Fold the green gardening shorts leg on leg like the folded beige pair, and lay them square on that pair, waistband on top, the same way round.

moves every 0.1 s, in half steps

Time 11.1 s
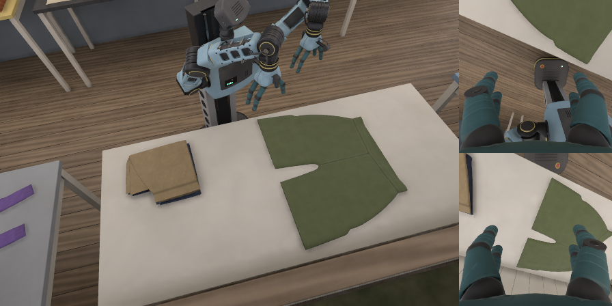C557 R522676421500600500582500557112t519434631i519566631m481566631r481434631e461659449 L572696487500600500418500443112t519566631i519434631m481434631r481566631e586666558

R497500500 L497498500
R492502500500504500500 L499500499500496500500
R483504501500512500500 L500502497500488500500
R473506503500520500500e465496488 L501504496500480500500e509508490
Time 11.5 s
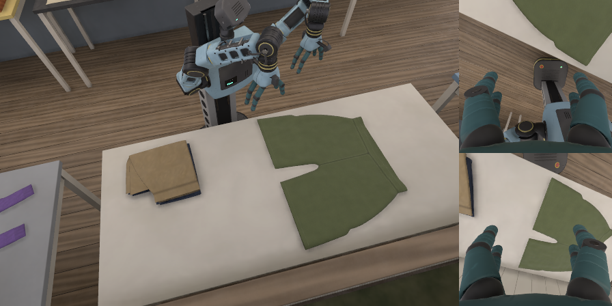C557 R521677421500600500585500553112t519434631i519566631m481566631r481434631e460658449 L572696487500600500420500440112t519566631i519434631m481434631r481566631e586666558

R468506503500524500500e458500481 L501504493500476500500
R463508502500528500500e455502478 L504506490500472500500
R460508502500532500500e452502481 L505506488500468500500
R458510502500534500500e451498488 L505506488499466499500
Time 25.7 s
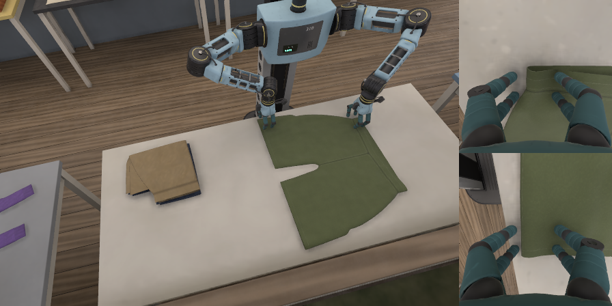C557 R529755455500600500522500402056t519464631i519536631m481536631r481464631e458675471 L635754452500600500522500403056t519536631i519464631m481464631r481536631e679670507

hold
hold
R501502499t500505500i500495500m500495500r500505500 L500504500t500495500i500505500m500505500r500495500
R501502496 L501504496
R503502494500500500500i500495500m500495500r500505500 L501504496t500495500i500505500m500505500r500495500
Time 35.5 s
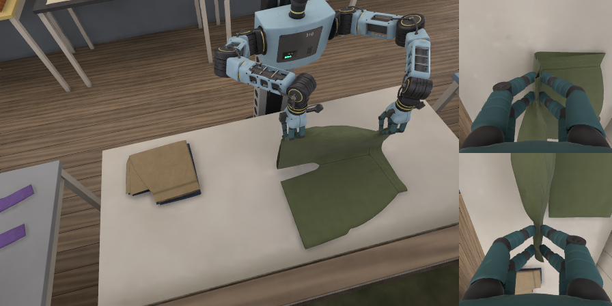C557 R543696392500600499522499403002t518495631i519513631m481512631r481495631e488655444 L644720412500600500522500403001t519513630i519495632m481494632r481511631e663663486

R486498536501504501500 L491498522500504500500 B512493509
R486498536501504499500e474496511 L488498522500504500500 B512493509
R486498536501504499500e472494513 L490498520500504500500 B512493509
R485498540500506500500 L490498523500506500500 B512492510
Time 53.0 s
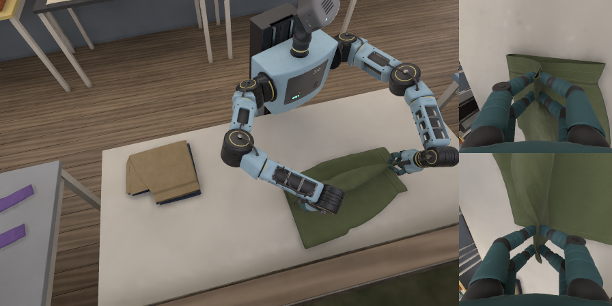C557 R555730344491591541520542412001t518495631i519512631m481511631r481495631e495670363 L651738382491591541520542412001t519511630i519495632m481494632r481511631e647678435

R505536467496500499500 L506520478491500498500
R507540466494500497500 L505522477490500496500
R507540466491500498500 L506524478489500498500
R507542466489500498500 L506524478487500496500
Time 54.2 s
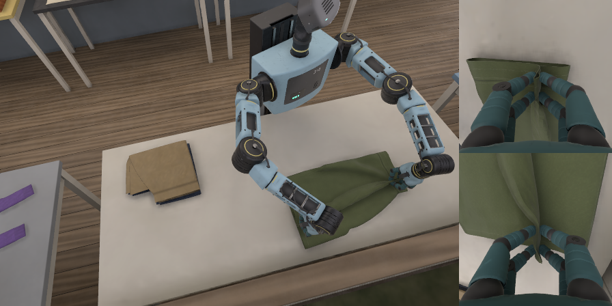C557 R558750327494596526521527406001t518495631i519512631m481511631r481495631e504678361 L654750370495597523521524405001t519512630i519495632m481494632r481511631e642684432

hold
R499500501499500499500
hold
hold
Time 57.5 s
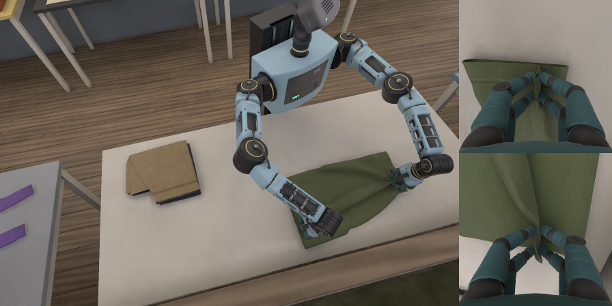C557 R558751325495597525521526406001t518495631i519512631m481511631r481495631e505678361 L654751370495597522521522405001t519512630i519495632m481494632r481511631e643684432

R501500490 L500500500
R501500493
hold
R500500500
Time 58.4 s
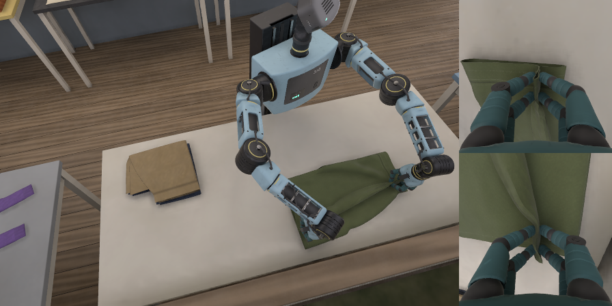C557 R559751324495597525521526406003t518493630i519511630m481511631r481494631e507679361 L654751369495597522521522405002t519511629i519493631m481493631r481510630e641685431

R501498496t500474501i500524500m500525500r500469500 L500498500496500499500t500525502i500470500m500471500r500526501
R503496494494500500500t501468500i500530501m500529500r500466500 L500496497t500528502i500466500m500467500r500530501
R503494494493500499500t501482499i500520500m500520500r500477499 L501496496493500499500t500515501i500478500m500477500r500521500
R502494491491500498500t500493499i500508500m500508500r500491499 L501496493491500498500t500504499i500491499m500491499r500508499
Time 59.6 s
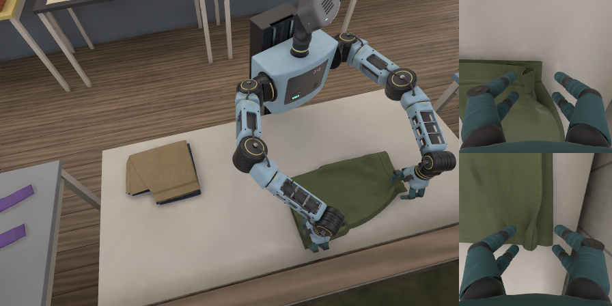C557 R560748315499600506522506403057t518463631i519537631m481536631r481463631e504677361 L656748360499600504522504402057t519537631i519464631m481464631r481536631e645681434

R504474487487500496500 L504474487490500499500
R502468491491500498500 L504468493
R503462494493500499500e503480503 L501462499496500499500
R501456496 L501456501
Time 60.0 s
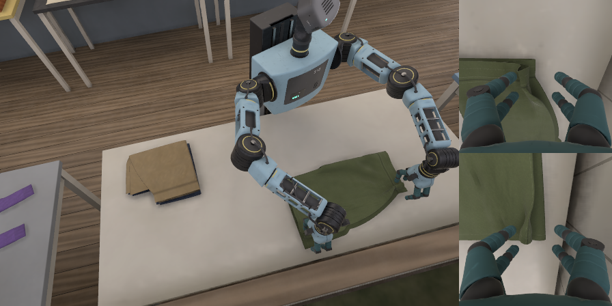C557 R561742313500600501522501402057t518463631i519537631m481536631r481463631e503674361 L657742358500600500522500402057t519537631i519464631m481464631r481536631e645679434

R501450499497500500500 L500450503
R500446503 L497446506
R499442507 L496442510
R498438511 L495440517
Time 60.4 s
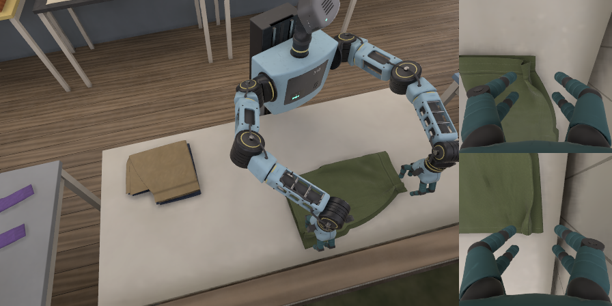C557 R561733313500600500522500402057t518463631i519537631m481536631r481463631e502670362 L656733359500600500522500402057t519537631i519464631m481464631r481536631e646674435

R497438516 L495440523e512460516
R496456513 L498456520
R498478509
hold
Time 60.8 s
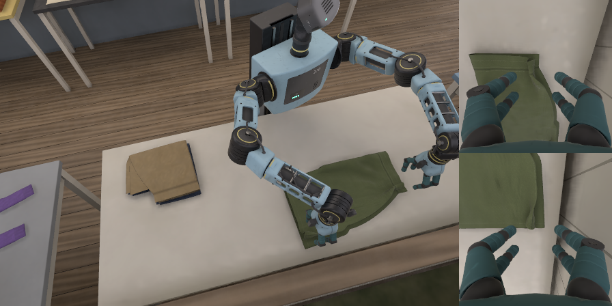C557 R560726314500600500522500402057t518463631i519537631m481536631r481463631e501667363 L656726361500600499522499402057t519537631i519464631m481464631r481536631e648668438

hold
hold
R493512526503500500500 L491514524504500501500
R485526546507500501500 L487528545507500501500
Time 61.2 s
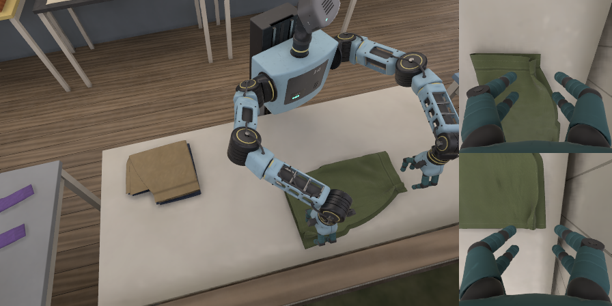C557 R560727316500600501522501402057t518463631i519537631m481536631r481463631e500667363 L655727363500600501522501402057t519537631i519464631m481464631r481536631e649668438

R483538560509500502500e470506503 L486538557509500502500
R486542560510500504500 L487540559509500502500
R487544559510500504500 L487544559510500504500
R487548556511500502500 L487546559510500504500
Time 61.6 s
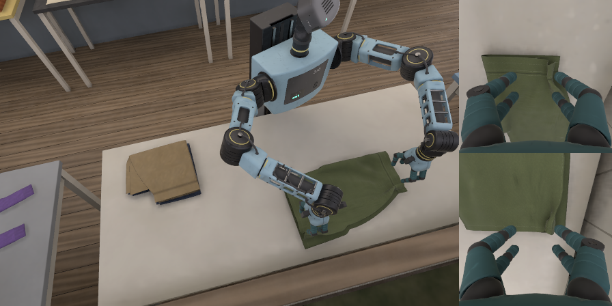C557 R557735327498600507522507403057t518463631i519537631m481536631r481463631e494668364 L653735373499600507522507403057t519537631i519464631m481464631r481536631e656668445

R487550553510500501500 L487548559511500502500
R488550549507500501500 L487546553509500502500
R490546537506500500500 L491542540
R495540523 L496538526504500501500
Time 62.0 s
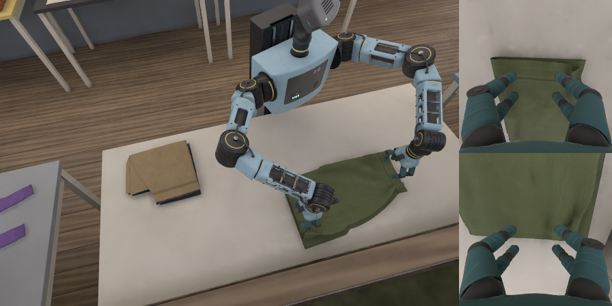C557 R555744334498599511522511403057t518463631i519537631m481536631r481463631e491672364 L651743381498599511522511403057t519537631i519464631m481464631r481536631e660669449

R499534510503500500500 L498534514
R500530503 L499530507
R500524500 L499524504
R500518500 L499518501
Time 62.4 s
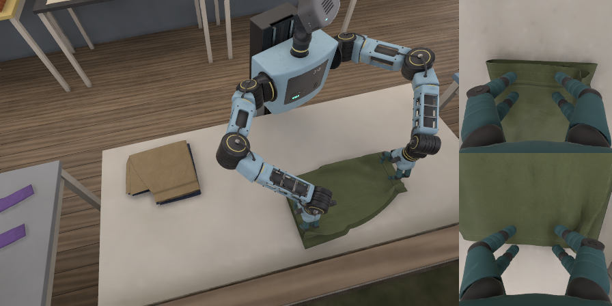C557 R555750335498599512522512403057t518463631i519537631m481536631r481463631e491674363 L651749382497599512522513403057t519537631i519464631m481464631r481536631e661672449

R503510494 L501512496
R504506487e521500495 L504508487
R505504480 L503506481
R505504477 L505504480
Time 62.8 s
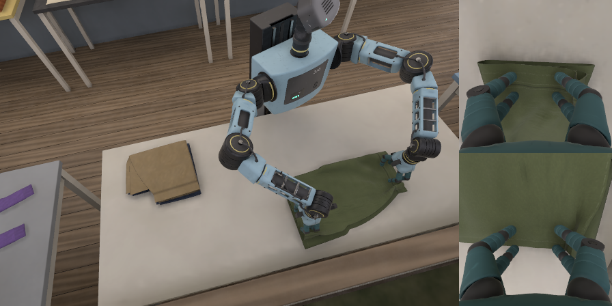C557 R556751332498599512522512403057t518463631i519537631m481536631r481463631e493675363 L651751380497599512522513403057t519537631i519464631m481464631r481536631e659674447

R505502477 L503504481
R505500480 L505502483
R505500480 L503502484
R505500480 L503500484
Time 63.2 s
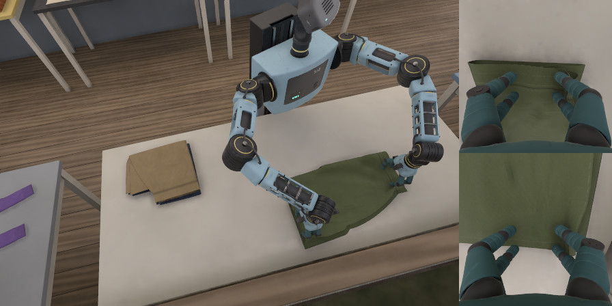C557 R557752328498599512522513403057t518463631i519537631m481536631r481463631e496675362 L652751376497599512522513403057t519536631i519464631m481464631r481536631e657676444

R505500480 L503500484
R505500480 L503500484
R506500481 L503502484
R506500481 L504502487
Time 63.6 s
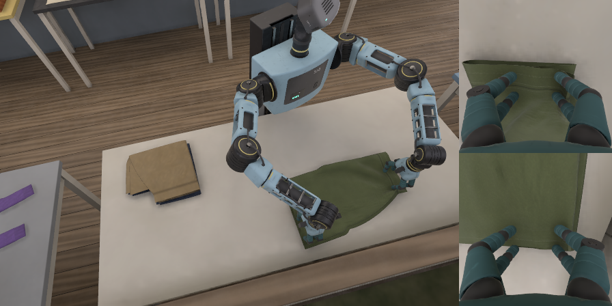C557 R558752324498599512522513403057t518463631i519536631m481536631r481463631e499676362 L653752373497599512522513403056t519536631i519464631m481464631r481536631e654677441

R505498483 L504500487
R505498483 L504498487
R503498484 L502498489
R503498484 L502500489t499500500
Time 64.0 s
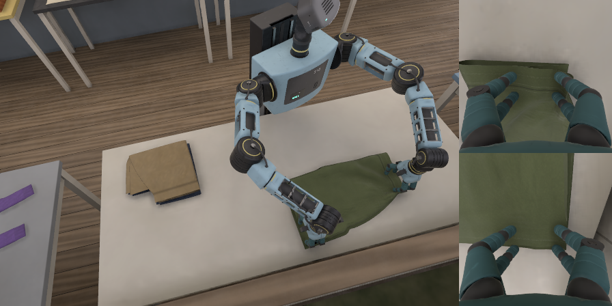C557 R559752320498599512522513403057t518463631i519536631m481536631r481463631e502677361 L654752370497599512522513403056t519536631i519464631m481464631r481536631e652679439

R502498486 L502498489
R504496487 L502496491
R502492489497500500500 L502492491496500499500t500500499
R502488491494500500500 L501488493
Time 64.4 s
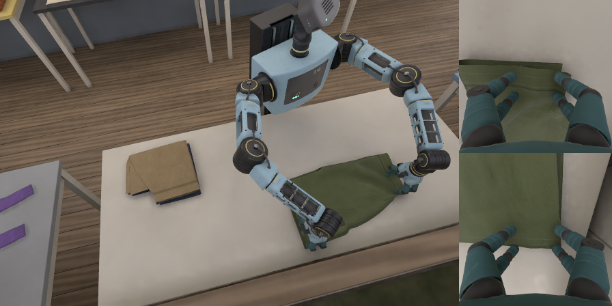C557 R559751317498599512522512403057t518463631i519536631m481536631r481463631e505678361 L654751368498599511522512403056t518536631i519464631m481464631r481536631e649680437

R501482496493500499500 L503482494493500499500
R501478499493500499500 L501476499493500499500
R499470501493500499500 L500470503493500499500t500500501
R499462504493500499500e489480503 L500464506493500499500
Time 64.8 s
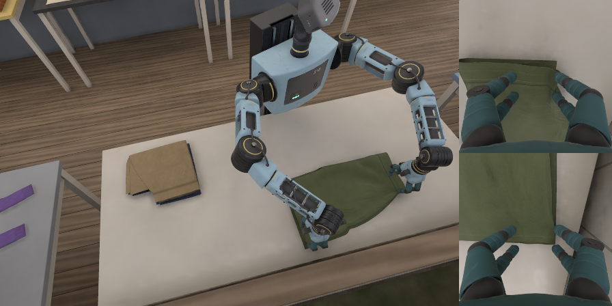C557 R559747317498600507522508403057t518463631i519536631m481536631r481463631e503676361 L654747367498600507522507403056t518536631i519464631m481464631r481536631e651677438

R499452507491500498500e485472505 L499454510493500499500
R499448510e486470506 L498452511493500499500
R498462509496500499500e492482503 L498464509
R499480507
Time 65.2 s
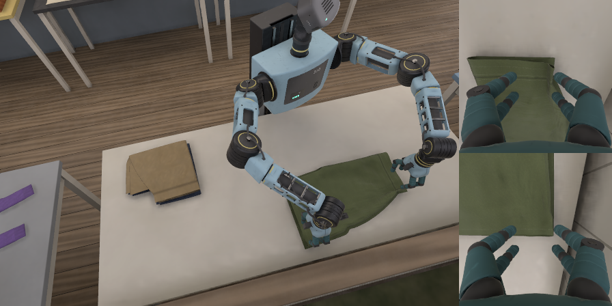C557 R559739318499600503522503402057t518463631i519536631m481536631r481463631e500671362 L654740368499600503522504402056t518536631i519464631m481464631r481536631e654672442

hold
hold
hold
R509494508500492500500t500495500i500506500m500506500r500494500 L486494509499492499500t500506500i500494500m500494500r500506500
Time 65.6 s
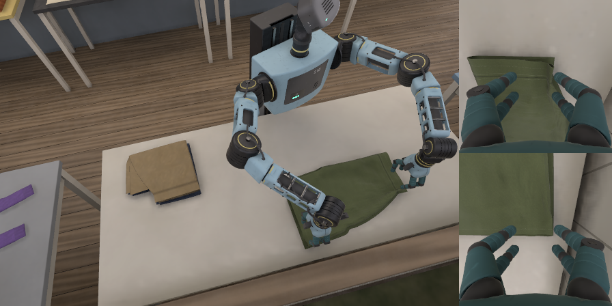C557 R559739318499600504522504403057t518463631i519536631m481536631r481463631e500671362 L654739368499600504522504403056t518536631i519464631m481464631r481536631e654672442

R520490513500484500500 L472490516499484499500
R531486517499478499500r500495500 L461488522499478499500m500495500
R535486518499474499500 L456488522500474500500
R536486519499470499500 L450486522500470500500e500476508
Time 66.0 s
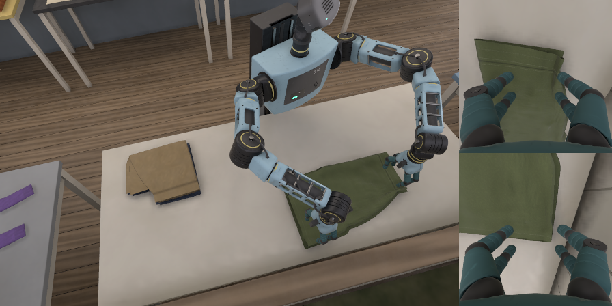C557 R565737320499600503535503407067t518459631i519541631m481541631r481458631e502670362 L647737371500600503535503407067t518542631i519458631m481459631r481541631e656669444

R541488521500468500500 L446486524500468500500e497474506
R542488522500466500500 L443488524500466500500
R545488525500464500500 L442488525500464500500
R546490523499462499500 L439490526501460501500
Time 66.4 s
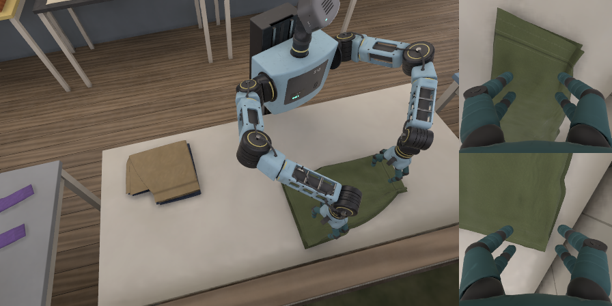C557 R573735324499600503555503416067t518458631i519542631m481541631r481458631e507670362 L637735375500600502555502416067t518542631i519458631m481458631r481542631e656664446

R546492523499460499500 L437492524500460500500
R546494523499458499500 L437494524500458500500
R546496523500456497500e537498504 L437496521500458500500
R546498523500456497500 L439500520500456500500
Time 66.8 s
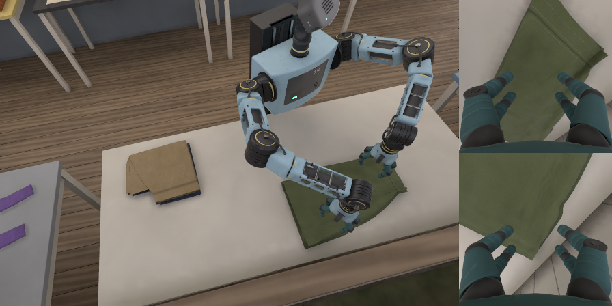C557 R581735327499600502575502434067t518458631i519542631m481541631r481458631e513670362 L626735378500600502575502434067t518542631i519458631m481458631r481542631e654660446

R545500522499456499500 L437502519500456500500
R543504521500456500500 L439504517499456501500
R542506519499456499500 L440506516499456501500
R542510519499456499500 L444508514500456500500
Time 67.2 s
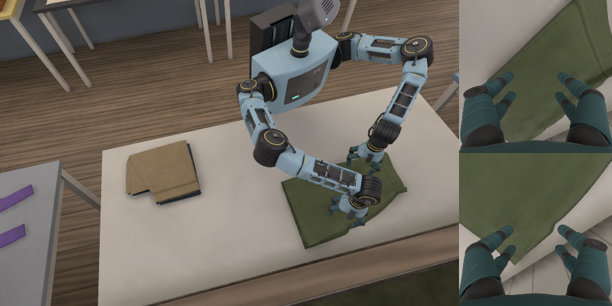C557 R589736330499600501590501457067t518458631i519542631m481541631r481458631e520671363 L615736381499600501590501457067t518542631i519458631m481458631r481542631e651657445

R539512519499458499500 L445512513500456500500
R536514517499458499500 L447514511500458500500
R535514515499458499500 L451516509500458500500
R532518515499460499500 L455518508500460500500
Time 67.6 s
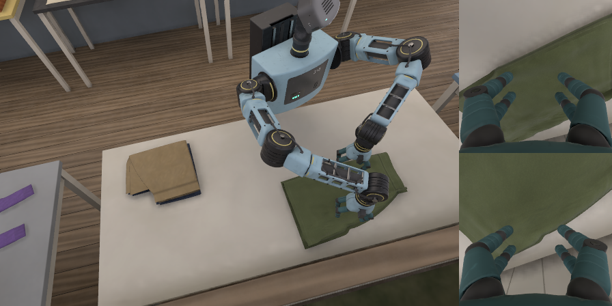C557 R596738333499600500598501482067t518458631i519542631m481541631r481458631e526673364 L605738383500600501598501482067t518542631i519458631m481458631r481542631e646655442

R529518513499462499500e533510508 L456520506499462499500
R526520513500464500500 L461520505497464500500e471496482
R525520512500466500500 L463520505497466500500
R520520510499468499500 L468520503500468500500
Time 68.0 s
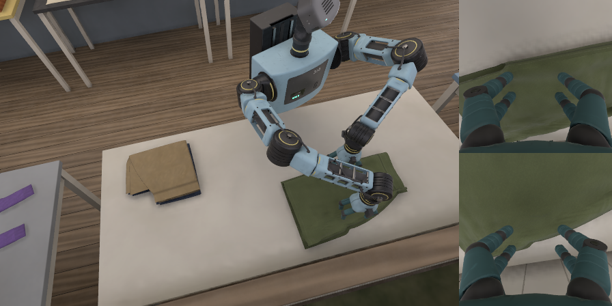C557 R601742335499600500600501505067t518458631i519542631m481541631r481458631e531675365 L598742383500600500600500505067t518542631i519458631m481458631r481542631e641654439

R519518509500470497500 L472520501500470500500
R517518508500474497500 L475518501500474500500
R515516508500478500500 L477516501500478500500
R509510505 L486510501500486500500
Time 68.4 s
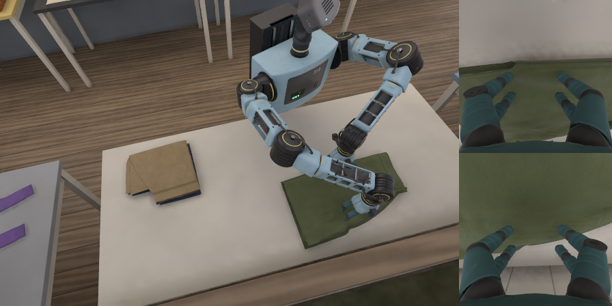C557 R604746336500600500598500520067t518458631i519542631m481541631r481458631e534678366 L594746383500600501598500520067t518542631i519458631m481458631r481542631e637655436

R503504503499494499500
R500500503499498499500
hold
hold
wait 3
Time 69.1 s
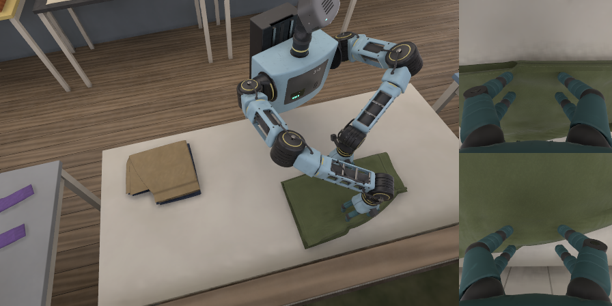C557 R604746336500600500598500522067t518458631i519542631m481541631r481458631e534678366 L594746383500600500598500522067t518542631i519458631m481458631r481542631e636655435

L500498500
hold
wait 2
R499504504 L500504503
R499508504 L500510503
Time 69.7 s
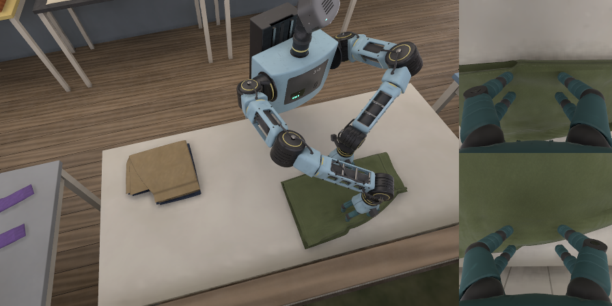C557 R604746336500600500598500522067t518458631i519542631m481541631r481458631e534678366 L594746383500600500598500522067t518542631i519458631m481458631r481542631e636655435

R499514504 L500516500
R497518506 L500518500
R499520507 L500520500
R498520509 L499522501
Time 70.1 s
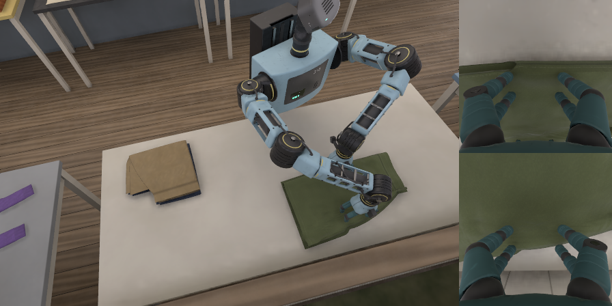C557 R604749336500600500598500522067t518458631i519542631m481541631r481458631e534680366 L594749382500600501598500522067t518542631i519458631m481458631r481542631e636657434

R499520507 L500522500
R499520507 L500520500
R497518506 L501518501
R497514506 L501514501
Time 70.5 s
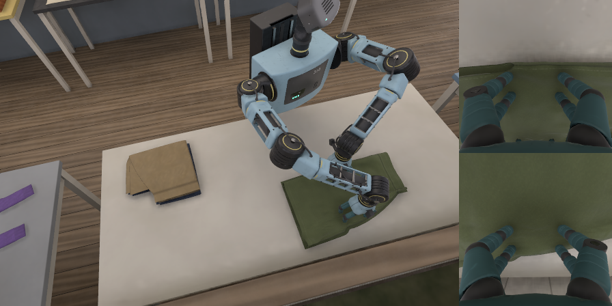C557 R604753337500600500598500522067t518458631i519542631m481541631r481458631e534681366 L594753382500600501598500522068t518542631i519458631m481458631r481542631e635659433

R499508504
L499504501
hold
Rm500501500
Lt501500499
hold
Rt501499501
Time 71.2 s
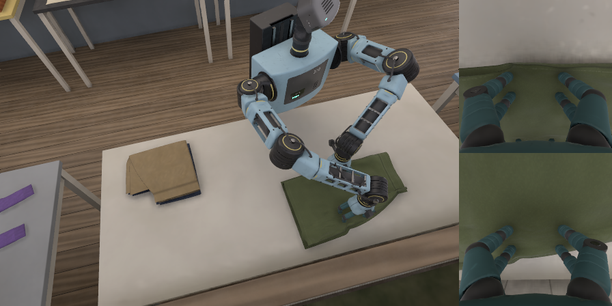C557 R604754338500600500598500522068t519458631i519542631m481542631r481458631e534682366 L594754382500600500598500522068t519542630i519458631m481458631r481542631e635660433

Lm500499500
Rt500508500i500493500m500493500r500507500 Lt500492500i500507500m500507500r500493500
Rt500511500i500488500m500488500r500512500 Lt499487501i500512500m500512500r500488500
Rt500511500i500488500m500488500r500512500 Lt499487501i500512500m500512500
Rt500506499i500490499m500490499r500510499 Lt500499500i500502500m500502500r500498500
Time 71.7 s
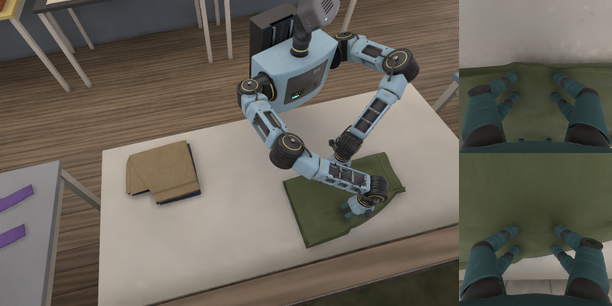C557 R604754338500600500598500522050t519467631i519533631m481533631r481467631e534682366 L594754382500600500598500522049t518532631i519467631m481466631r481534631e635660433

R499502501t500518496i500472493m500473493r500527493 Lt500487497i500520496m500521496r500480496
Rt500529490i500458483m500459483r500542483 Lt500475492i500537487m500537487r500463487
Rt500531488i500458479m500458479r500542479 Lt500468488i500545479m500546479r500454479
Rt500519493i500476488m500475488r500525488 Lt500476491i500534484m500534484r500466484
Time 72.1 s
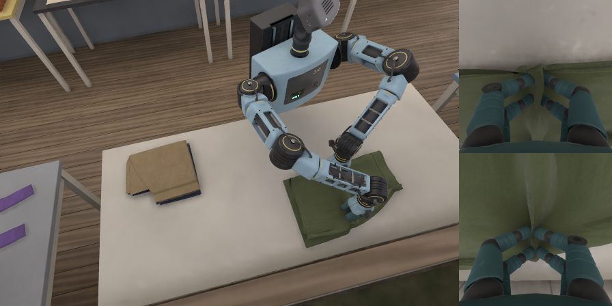C557 R604755337500600500598500522000t519489625i519504623m481507624r481492624e534682366 L594754382500600500598500522001t519511625i519494624m481492625r481509625e635660433

Rt500508500i500492499m500489497r500512497 Lt500489498i500514495m500515495r500485495
Rt500503502i500499503m500496501r500505501 Lt500496501i500505500m500507499r500493499
Rt500500502i500502503m500499502r500502501 Lt500499502i500501502m500503501r500497501
Rt500500501i500503502m500500501r500501501 Lt500500502i500499502m500501501r500499501
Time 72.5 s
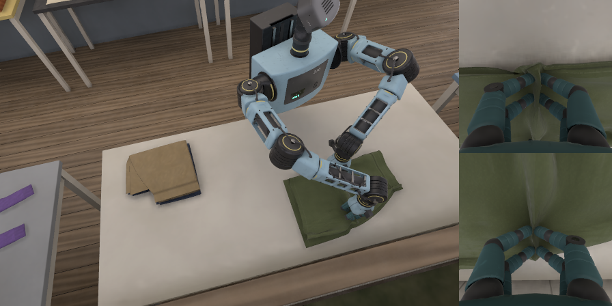C557 R604754338500600500598500522001t519489628i519506626m481508627r481491627e534682366 L594754382500600500598500522003t519511627i519492627m481491627r481509627e635660433

Ri500504503m500501502r500499502 Lt500501502i500498502m500498502r500501502
Rt500499502i500505503m500503502r500498502 Lt500501502i500497502m500497502r500502502
Rt500498502i500505503m500503502r500497502 Lm500497502r500503502
Lt500501501i500497501m500497501
Lt500501501i500498501m500497501r500503501
Rm500502501r500498501 Li500497501m500497501r500503501
Rt500498501i500503501m500503501r500497501 Lt500502501i500497501m500497501r500504501
Rt500489502i500512503m500512503r500488503 Lt500511503i500489503m500489503r500512503
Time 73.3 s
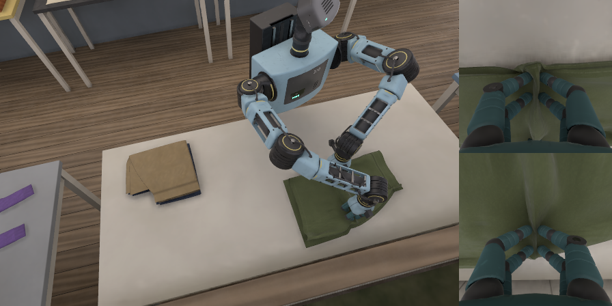C557 R604754338500600500598500522007t519488630i519511629m481511629r481489630e534682366 L594754382500600500598500522009t518513630i519487630m481487630r481512629e635660433

Rt500474502i500527503m500527503r500473503 Lt500525503i500475503m500474503r500526503
Rt500466501i500535501m500535501r500465501 Lt500533501i500467501m500467501r500533501
Rt500469499i500533499m500533499r500467499 Lt500531498i500469499m500468499r500532499
Rt500477497i500527497m500528497r500472497 Lt500525496i500474497m500474497r500527497
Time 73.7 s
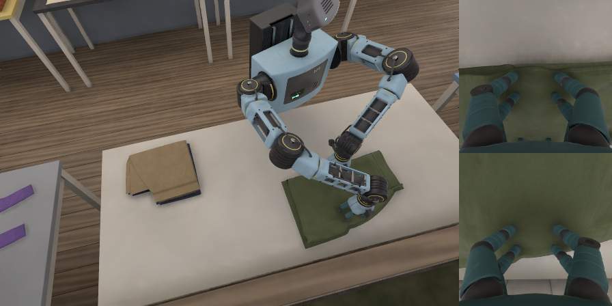C557 R604754338500600500598500522065t519458632i519539632m481539632r481462632e534682366 L594754382500600500598500522064t518541632i519461632m481462632r481539632e635660433

Rt500485497i500520496m500520496r500479496 Lt500517497i500480497m500480497r500520497
Ri500514497m500513497r500485497 Lt500510498i500486497m500483497r500514497
Li500492498r500508498
Rt500509502i500488502m500488502r500512502 Lt500496501i500504501m500503501r500496501
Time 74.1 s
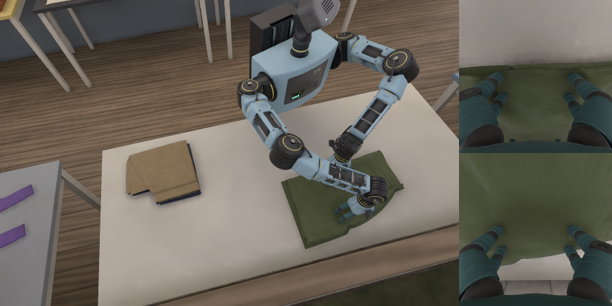C557 R604754338500600500598500522098t519444629i519558629m481557629r481442629e534682366 L594754382500600500598500522098t518557629i519443629m481443629r481558629e635660433

Rt500521502i500469502m500470502r500531502 Lt500481502i500526502m500526502r500474502
Rt500532500i500453497m500454497r500547497 Lt500468500i500545498m500546497r500455498
Rt500531496i500454491m500454491r500547491 Lt500464497i500552491m500553490r500448491
Rt500524495i500468491m500469491r500532491 L501502501t500474495i500536490m500538490r500463490
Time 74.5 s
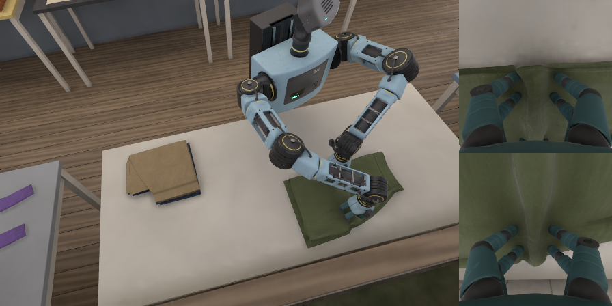C557 R604754338500600500598500522032t519472630i519520629m481520629r481479629e534682366 L594754382500600500598500522036t518529630i519477630m481477629r481524630e635660433

Rt500516496i500484495m500485495r500516495 Lt500482496i500519493m500520493r500480493
Rt500507500i500498501m500498501r500502501 Lt500491499i500504500m500506500r500493499
Rt500502502i500504504m500502503r500498503 Lt500497501i500497503m500501502r500498501
Rt500498503i500506504m500503504r500497503 Lt500499502i500495504m500499503r500500502
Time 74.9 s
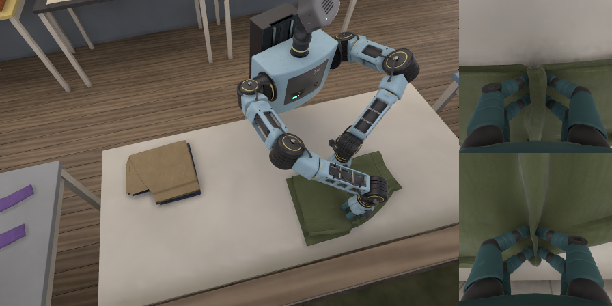C557 R604754338500600500598500522006t519486628i519508626m481510626r481490627e534682366 L594754382500600500598500522010t518516628i519490626m481489627r481513627e635660433

Ri500505503m500504503r500497502 Lt500500502i500496503m500498503r500501502
Ri500504503r500497503 Lt500500501i500496502m500497502r500501501
Rt500499501i500504502m500503502r500497502 Lt500500501i500497502r500501502
Rt500499501m500503502r500497502 Lm500498501r500501501
Ri500503501 Li500498501m500498501r500502501
hold
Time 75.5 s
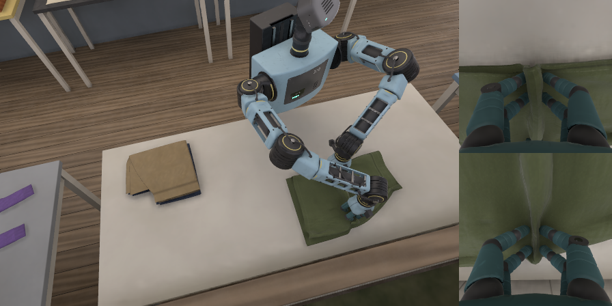C557 R604754338500600500598500522014t519484630i519514630m481514630r481487630e534682366 L594754382500600500598500522017t518517630i519484630m481486629r481516630e635660433

Ri500502501r500498501 Lm500498501
Rm500502501
Rr500498501 Lt500501500
Li500499501m500498501
hold
Lr500502501
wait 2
Rt500499501
R499498501t500498501i500503501m500503501r500497501
R499492501t500492501i500509502m500509501r500490501
R499486501t500485501i500517502m500517501r500482501
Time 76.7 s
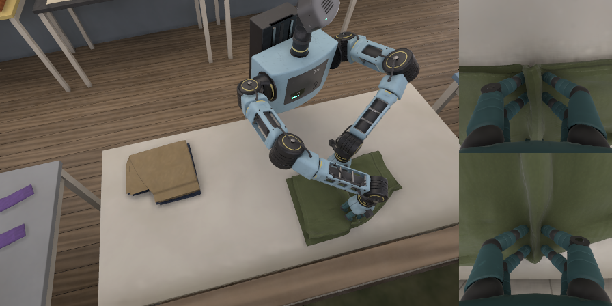C557 R604753338500600500598500522022t519480631i519518631m481518631r481482631e534682366 L594754382500600500598500522019t518518630i519483631m481485630r481517630e635660433

R500484503t500483500i500519500m500519500r500481500
R500484503i500514500r500486500
R499488501
R499492501
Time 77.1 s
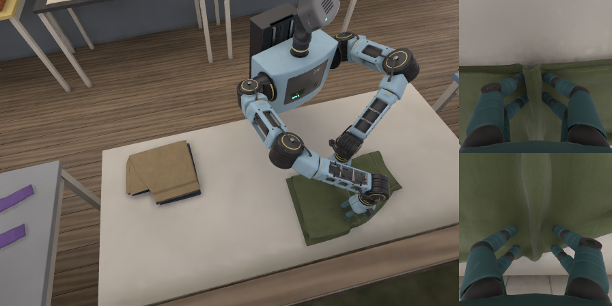C557 R604751338500600500598500522052t519465631i519534631m481535631r481466631e534681366 L594754382500600500598500522019t518518630i519483631m481485630r481517630e635660433

Rm500501500
Ri500501500
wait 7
R500504503 L500504503
R500510503
R499514504 L500506503m500498501
